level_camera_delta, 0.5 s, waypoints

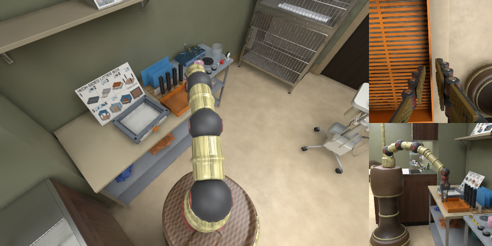R 49 1003 898, 0 100 0, 72 0 -70, 19. Base. Camera 1076, 0 82 57, 100 0 0

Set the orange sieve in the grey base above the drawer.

R500529499501498500481 B500501500
